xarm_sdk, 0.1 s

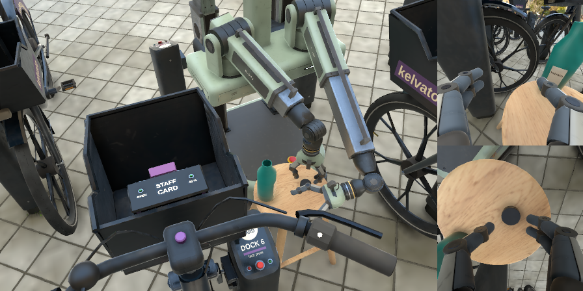R 471 -73 508, 0 -1 -100, 62 79 -1, 54, tips 0 -36 145, 12 35 146, -12 35 146. L 593 -182 556, -27 -93 -26, -96 28 0, 92, tips 0 55 146, 12 -54 147, -12 -54 147. Camera 1163 -641 1639, -64 22 -73, 40 91 -8
right.set_servo_cartesian([471.4, -73.2, 508.0, -179.6, 0.0, 141.8])
right.set_gripper_position(361)
right.move_thumb(0.0, -35.6, 145.4)
right.move_index(11.5, 35.2, 146.4)
right.move_middle(-11.5, 35.2, 146.4)
left.set_servo_cartesian([592.6, -182.2, 556.3, -179.8, -75.1, -106.3])
left.set_gripper_position(620)
left.move_thumb(0.0, 55.2, 145.7)
left.move_index(11.5, -53.9, 147.1)
left.move_middle(-11.5, -53.9, 147.1)

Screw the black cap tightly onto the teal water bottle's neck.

right.set_servo_cartesian([471.8, -72.3, 476.2, -179.6, 0.0, 141.8])
right.set_gripper_position(311)
right.move_thumb(0.0, -30.6, 144.4)
right.move_index(11.5, 31.2, 145.4)
right.move_middle(-11.5, 31.2, 145.4)
left.set_servo_cartesian([592.6, -182.2, 555.8, -179.8, -75.1, -106.3])
left.set_gripper_position(623)
left.move_thumb(0.0, 55.3, 145.7)
left.move_index(11.5, -54.3, 147.0)
left.move_middle(-11.5, -54.3, 147.0)
